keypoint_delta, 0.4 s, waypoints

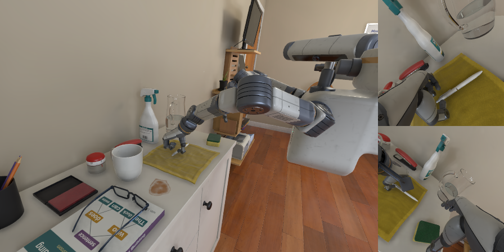R 136 253 840, 0 100 0, -87 0 49, 96, tips 15 -12 123, 21 106 124, 4 106 125, -13 107 122, -28 104 102. L -45 381 709, 1 100 1, 86 0 -50, 15, tips 17 -26 106, 17 -68 107, 6 -43 74, -10 -40 66, -21 -39 59. Camera 396, 2 34 94, 100 -5 0

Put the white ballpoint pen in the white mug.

L500519499505501499497501503t500500500i500500500m500500500r500500500l500500501
